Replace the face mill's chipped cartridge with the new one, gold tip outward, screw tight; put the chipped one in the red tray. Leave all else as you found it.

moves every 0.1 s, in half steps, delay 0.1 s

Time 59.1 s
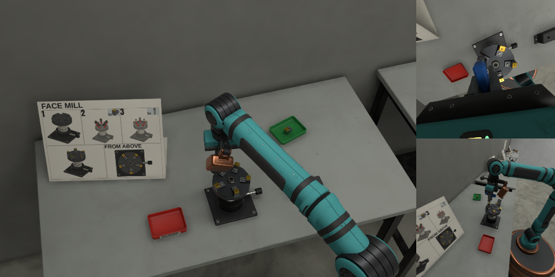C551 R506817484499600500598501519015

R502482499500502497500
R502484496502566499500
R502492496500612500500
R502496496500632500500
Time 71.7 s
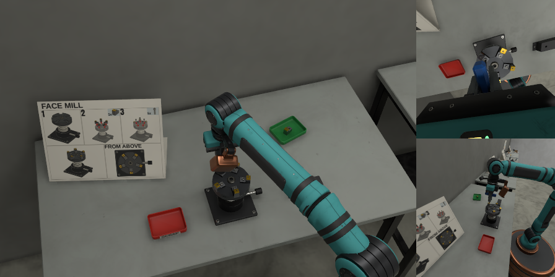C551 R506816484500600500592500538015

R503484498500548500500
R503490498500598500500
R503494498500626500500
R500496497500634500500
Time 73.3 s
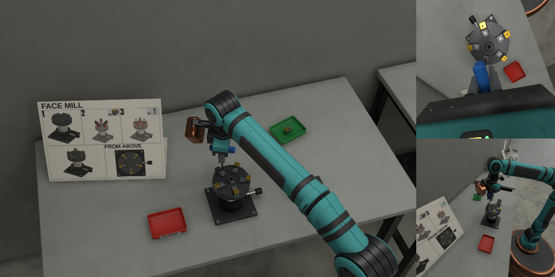C551 R506815484500600500485500401015

hold
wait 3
R502506499
R502514499500494500500
R502514499500458500500
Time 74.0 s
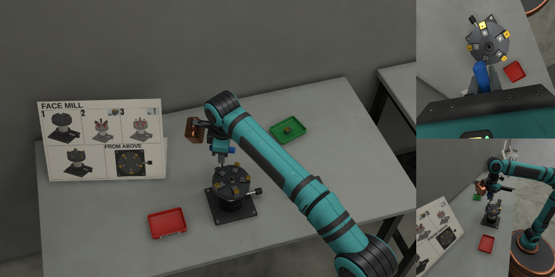C551 R506815484500600500485500401015

R502506499501414502500
R503500498501382502500
R502500499500368500500
R502500499500366500500
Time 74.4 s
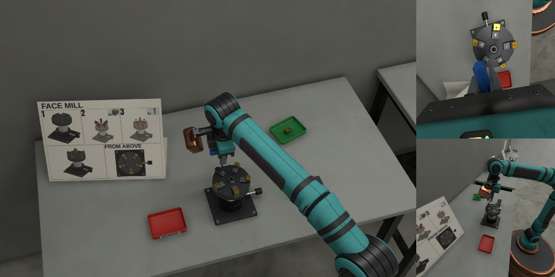C551 R506816484500600500532500405015

R502500499500366500500
R503500498500366500500
R503500498500366500500
R502500499500366500500
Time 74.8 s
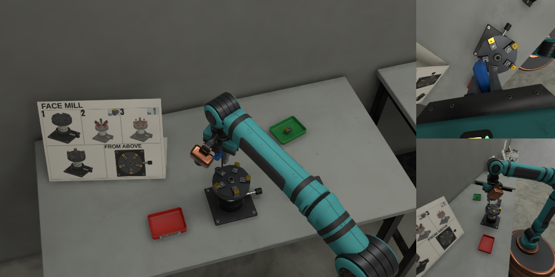C551 R506816484500600500590500455015

R502500499500372500500
R502500499500408500500
hold
hold
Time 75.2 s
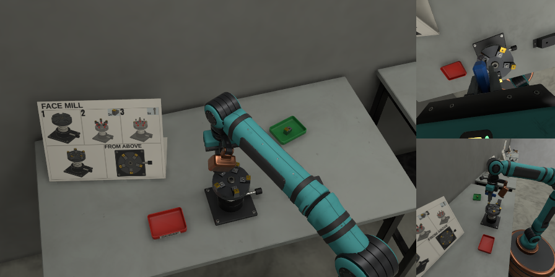C551 R506816484500600500598500520015

hold
hold
R500490497
R503476498500502500500
R512454499500516500500
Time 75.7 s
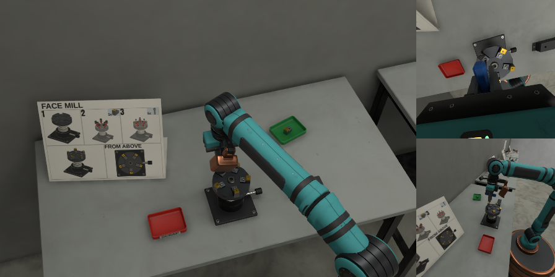C551 R506816484500600500597500523015

R526442501500538500500
R545448503500572500500
R562468505500600500500
R575484506502620499500
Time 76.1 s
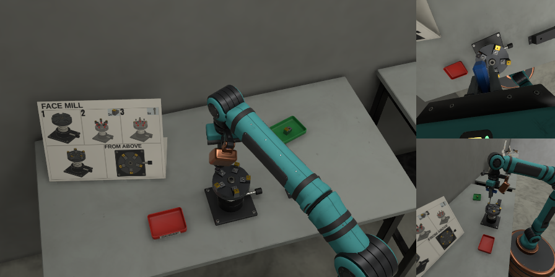C551 R509809484500600500600500505015

R580494506502628499500
R582496505502630499500
R580498506500632500500
R580500506500632500500
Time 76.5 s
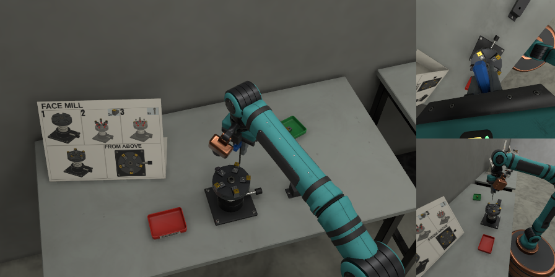C551 R521807486500600500578500438015

R580500506500632500500
R583506507502632499500
R583512507500632497500
R582518508500632497500
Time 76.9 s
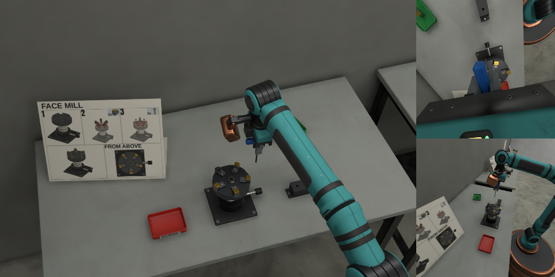C551 R535808487499600499512499401015

R580524506502632499500
R580532506502632499500
R580536506502632499500
R580540506502630499500
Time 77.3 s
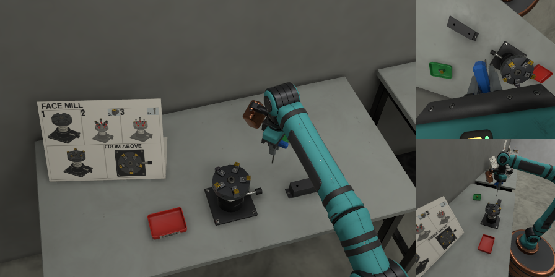C551 R548812489499600500439499421015

R580542506500630497500
R580542506500632497500
R582542508500632497500
R582542508502632499500
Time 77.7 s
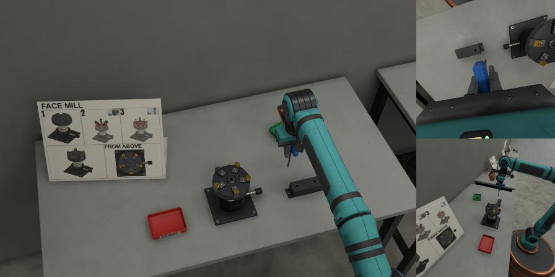C551 R562819490499600500401499486015

R580542506502630499500
R578542506502628499500
R573542507499624498500
R570550506499618498500
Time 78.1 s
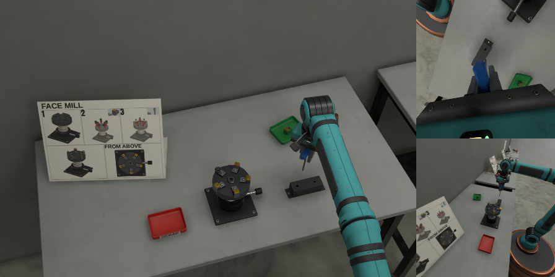C551 R575827491499600500419499559015

R563556507499606498500
R544556504500572497500
R524546502
R507528500
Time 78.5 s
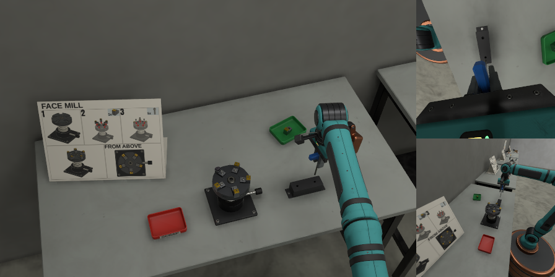C551 R586836493499600500469500595015

R500512497500502500500
hold
hold
hold
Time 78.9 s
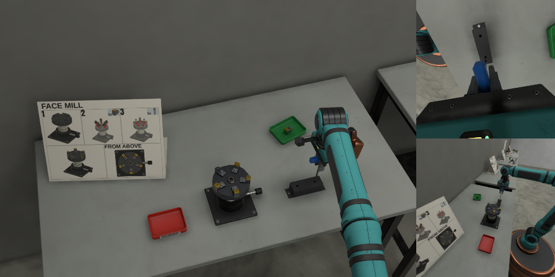C551 R587840493500600500474500596015

hold
hold
hold
R499498498
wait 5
R499512498
R499526498
R499536498
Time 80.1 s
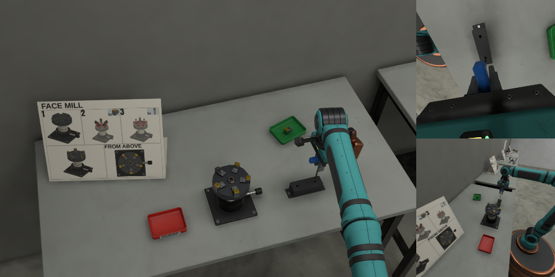C551 R587841493500600500474500596015

R500536497
R500540497
R500544497
R500546497
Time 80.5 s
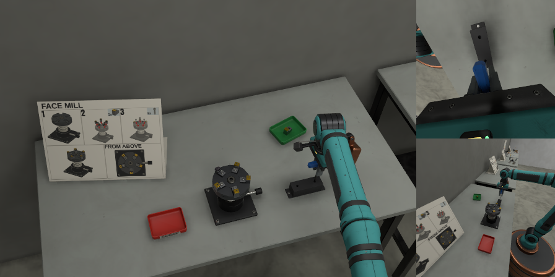C551 R587848493500600500474500596015

R500540497
R500524497
R500512497500500500521
hold
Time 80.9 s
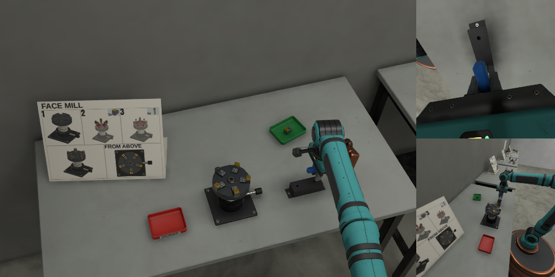C551 R587854493500600500474500596016

hold
hold
hold
hold
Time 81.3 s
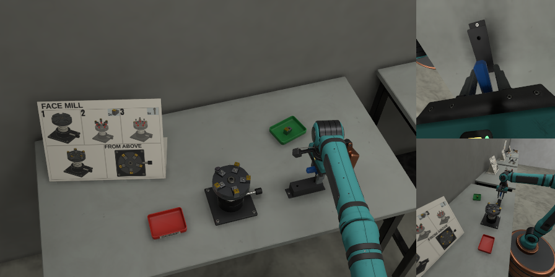C551 R587854493500600500474500596036

hold
hold
hold
hold
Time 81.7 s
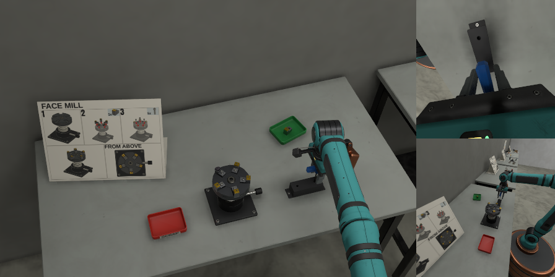C551 R587854493500600500474500596036

hold
R500470500502500499503
R499440498
R494406499500496500495
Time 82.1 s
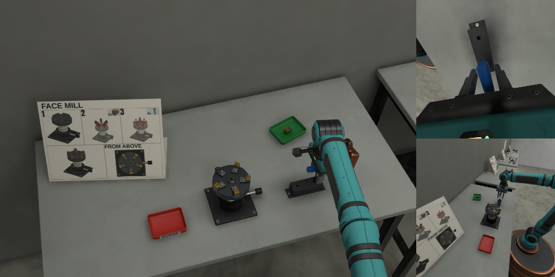C551 R587853493500600500474500596039

R485396497500490500500
R454408495500466500500
R420428491500440500500
R383448489500412500500
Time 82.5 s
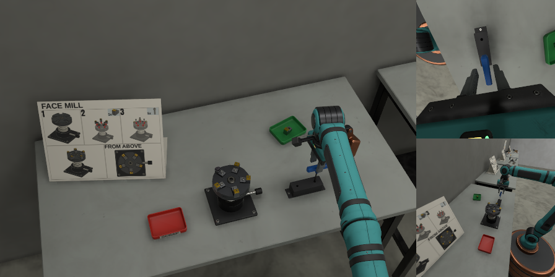C551 R581835492501600500459500591034

R362460487498396501500
R351466486498388501500
R347468484500386503500
R345468485500384503500
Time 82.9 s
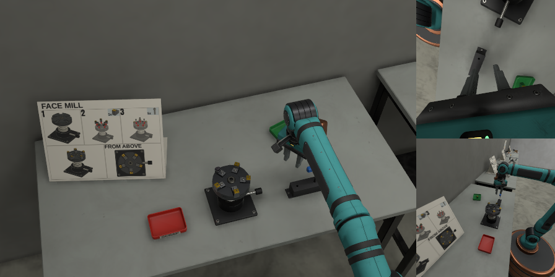C551 R560830491501600500418501557034

R344472484500384503500
R344480484500382503500
R344486484500384503500
R347490484500386503500
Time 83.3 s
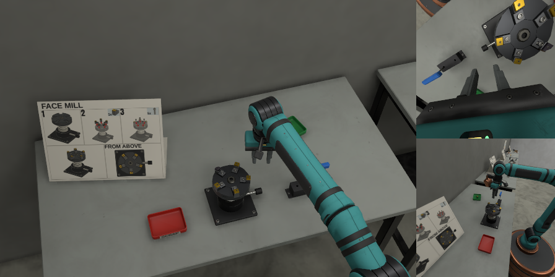C551 R534825489501600500400501493034

R353494486500390503500
R369500487498400501500
R390504488500416503500
R424516490498444501500
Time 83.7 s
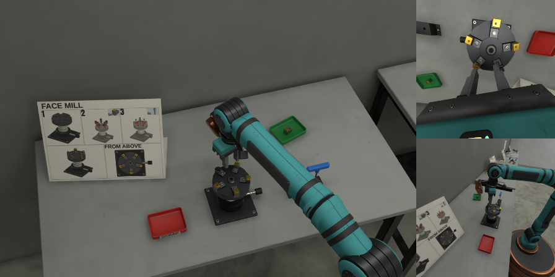C551 R510825487501600500423501436034

R458522494500468503500
R484520495
R496510498
hold
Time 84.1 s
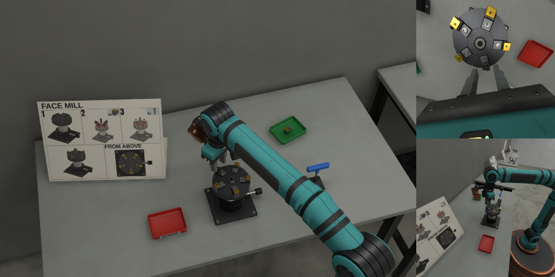C551 R503828486500600500437500422034

hold
hold
hold
R503496498
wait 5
R503514498500498500500
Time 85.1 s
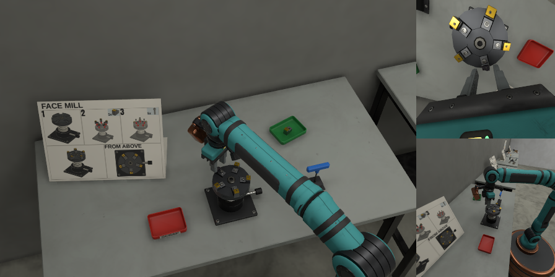C551 R503828486500600500437500422034

R503530498
R503538498
R502536496
R502522496
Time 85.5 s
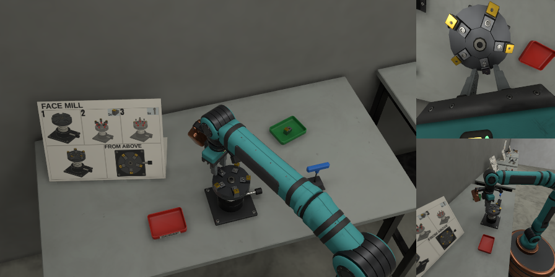C551 R503833486500600500438500422034

hold
hold
R502498499500500500466
hold
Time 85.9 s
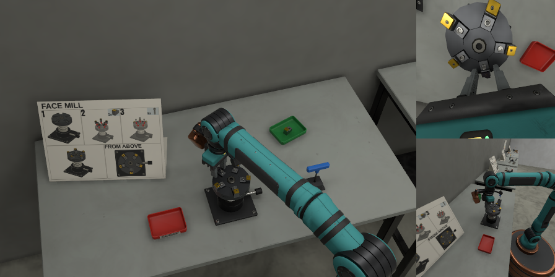C551 R503835486500600500438500422034

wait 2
R503496498
R503490498
R503484498
R500482497
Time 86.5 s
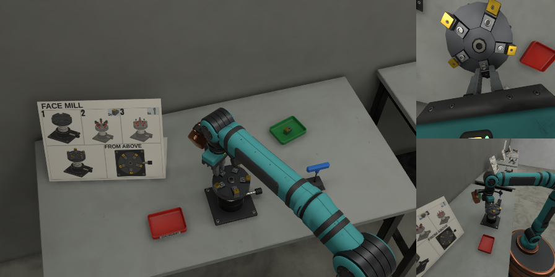C551 R503835486500600500438500422018

R500486497
R500490497
R502490499
hold
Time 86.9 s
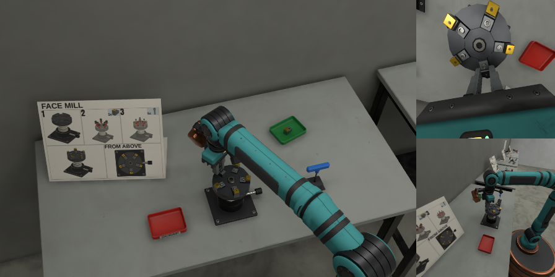C551 R503833486500600500438500422018

hold
hold
R503468498
R498442494
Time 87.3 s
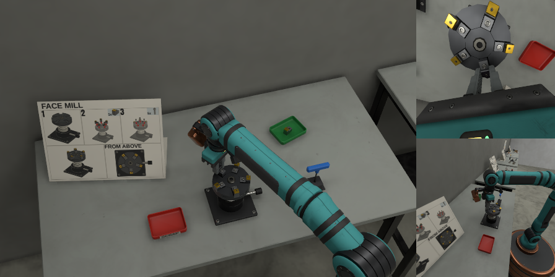C551 R503833486500600500438500422018

R479422483500492500500
R453428465500482500500
R420458445500468500500
R397492428500458500500
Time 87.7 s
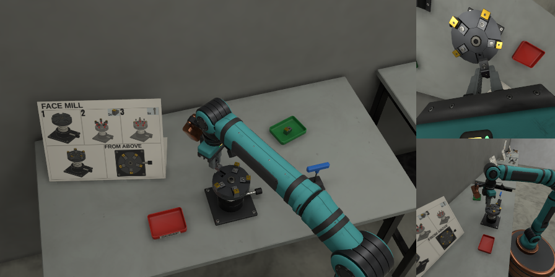C551 R498821483500600500442500418018

R386532424498454501500
R386564424498454501500
R394586428498458501500
R401598430500460503500
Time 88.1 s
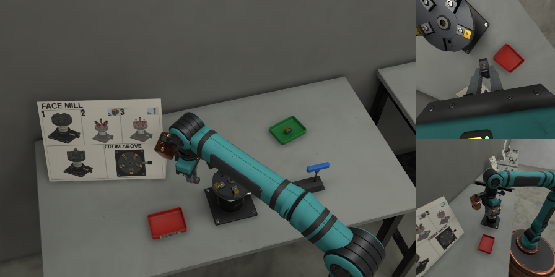C551 R479827472501600500465500406018

R406600433500462503500
R413598439498464501500
R424590447498470501500
R440582455498476501500
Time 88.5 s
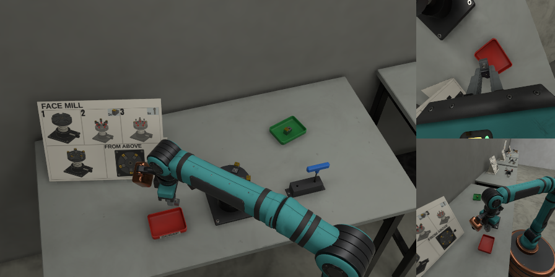C551 R463844461500600500487500401018

R462568471500484503500
R482550483
R495528494
R500512497500500500500
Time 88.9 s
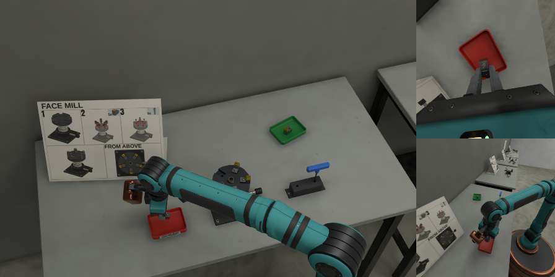C551 R456855456500600500496500400018

hold
hold
hold
R502516499
R502536499
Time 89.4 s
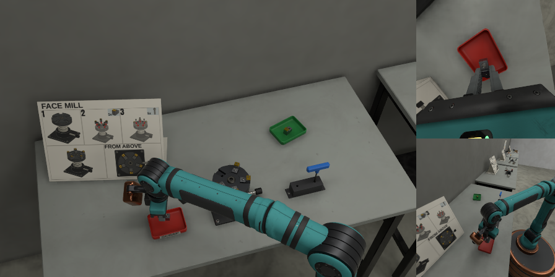C551 R456856456500600500496500400018

R502552499
R502550499
R503540498
R503528498
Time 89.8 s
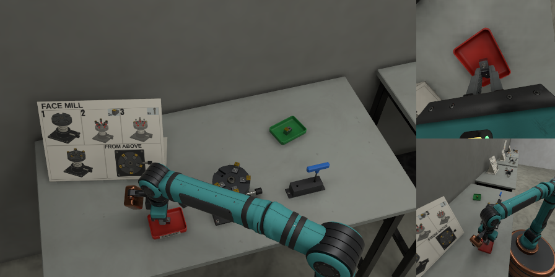C551 R456864457500600500496500400018

R503516498
R502506499500500500514
R502500499500500500512
hold
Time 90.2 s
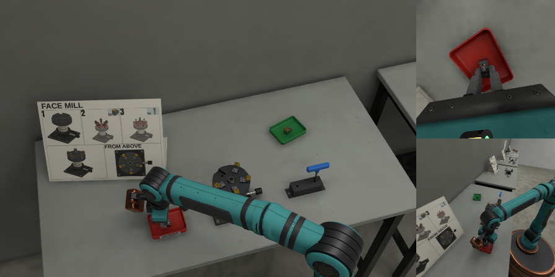C551 R456868456500600500496500400026

hold
hold
hold
R510490497
R520484497
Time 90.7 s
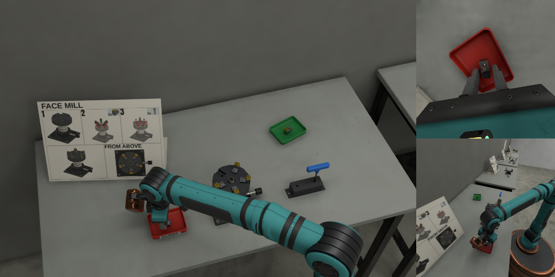C551 R456868457500600500496500400030

R528478497
R528480497
R518486497
hold
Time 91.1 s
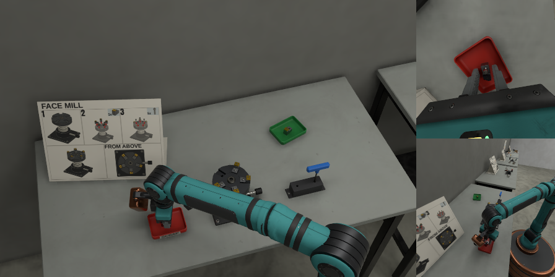C551 R460865456500600500496500400030

hold
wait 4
R502496499500500500470
hold
hold
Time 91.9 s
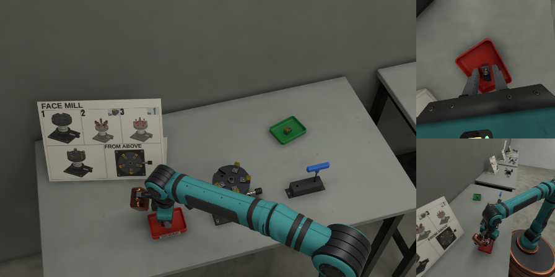C551 R461865456500600500496500400028

hold
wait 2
R502490499
R502478499
R503462498
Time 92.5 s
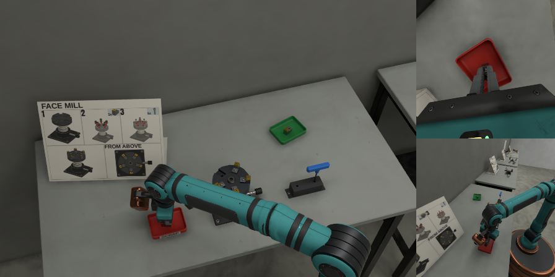C551 R461864456500600500496500400009

R503450498
R502446496
R500452497
R500462497
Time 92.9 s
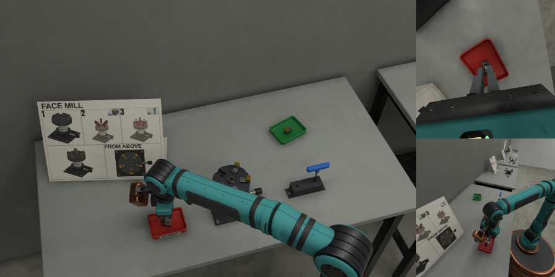C551 R461857456500600500496500400009

R502478499
hold
hold
hold
R510470507500498500500
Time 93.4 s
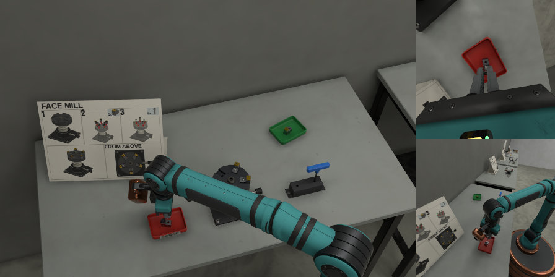C551 R461853456500600500496500400009

R522442519501496502500
R546410540501490502500
R568398559500486500500
R584392574500482500500
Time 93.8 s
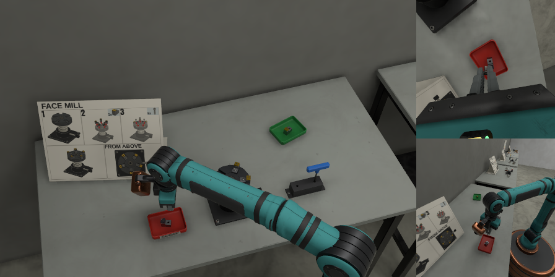C551 R465844460499600500499500400009

R592392581500480500500
R597400587502478499500
R602412591502478499500
R608436598502476499500
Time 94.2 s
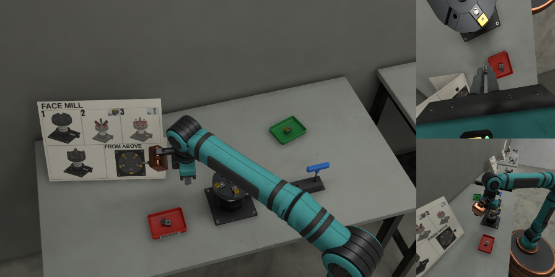C551 R480826474499600499511500401009

R615458604502474499500
R620478607502474499500
R622492610500474497500
R622506610500474497500
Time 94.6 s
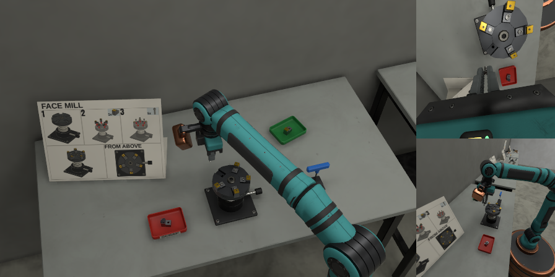C551 R499819492499600499525500403009

R621518612500474497500
R618532608502474499500
R619544606502474499500
R616552602502474499500
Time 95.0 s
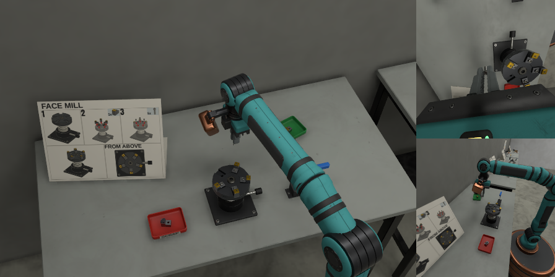C551 R522824512499600499542499409009

R615558604502474499500
R615560604502474499500
R615560604502474499500
R615560604502476499500
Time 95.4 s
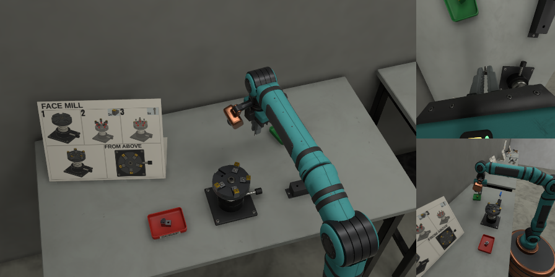C551 R538832528499600499553499415009

R613560602502476499500
R613560602502476499500
R611558599502476499500
R599554590502478499500
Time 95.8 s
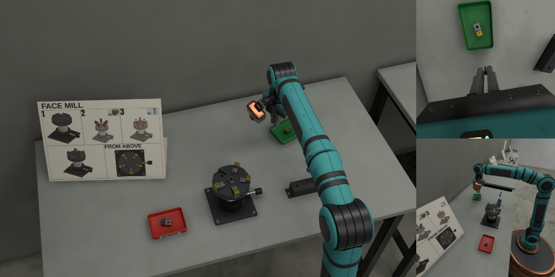C551 R557842545499600499565500424009

R584548577502480499500
R560540552502486499500
R538532534502492499500
R519520515502496499500
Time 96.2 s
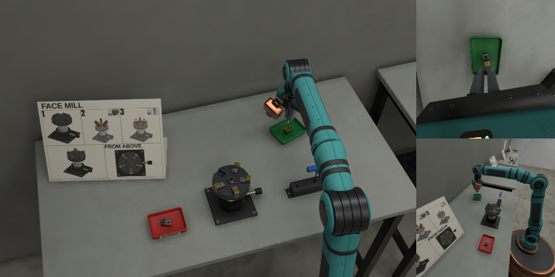C551 R571851558500600499573500431009

hold
hold
hold
hold
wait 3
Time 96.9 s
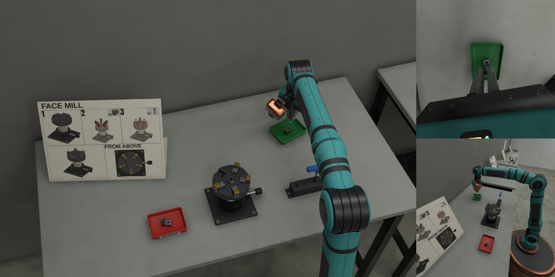C551 R572853559500600500573500432009

R502514496
R504530495
R504538495
R504534495
R502526496
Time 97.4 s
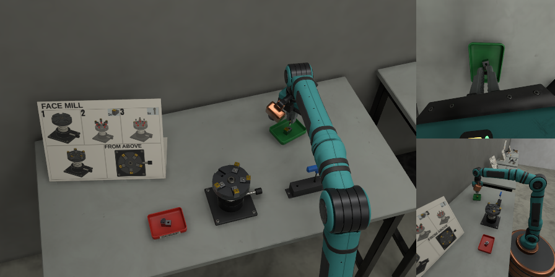C551 R572857558500600500573500432009

R502524499
R502522499
R502522499
R500516497
